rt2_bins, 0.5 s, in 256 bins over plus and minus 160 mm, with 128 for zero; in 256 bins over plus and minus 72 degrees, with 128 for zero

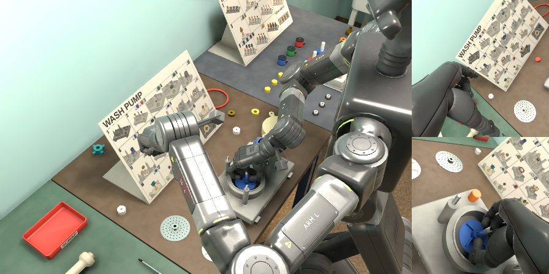R 274 42 877, 0 3 -100, 96 27 1, 13, tips 18 27 106, 17 67 107, 6 44 71, -10 40 61, -22 40 56. L 424 252 1141, 0 0 -100, -77 64 -1, 72, tips 15 12 123, 15 -106 124, 6 -44 74, -10 -40 66, -21 -39 59. Base. Camera 100 855 1927, 24 -65 -72, -94 -35 1

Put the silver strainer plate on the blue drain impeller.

0 129 127 179 128 128 128 202 128 128 130 128 130 130 128 128 129 128 128 130 128 127 129 127 125 60 128 128 85 149 128 112 122 128 146 118 128 128 128 128 128 128 128 128 128 128 128 128
